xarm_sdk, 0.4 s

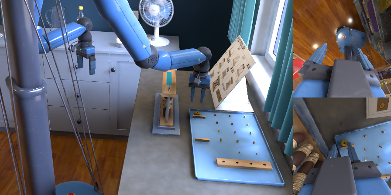R 593 -224 81, 1 1 -100, 71 -70 -1, 35. L 256 233 144, 0 0 -100, 10 -100 0, 94. Base. Camera -476 -1188 832, 55 69 -47, 80 -60 4
right.set_servo_cartesian([593.3, -224.3, 81.3, -179.7, -0.7, 45.2])
right.set_gripper_position(316)
left.set_servo_cartesian([256.1, 232.8, 144.4, 179.7, -0.1, 5.7])
left.set_gripper_position(850)
base.move(0.0, 0.0, 0.0)

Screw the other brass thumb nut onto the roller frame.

right.set_servo_cartesian([588.2, -240.3, 60.3, -179.9, 0.4, 48.2])
left.set_servo_cartesian([256.0, 232.9, 144.4, 179.7, -0.1, 5.7])
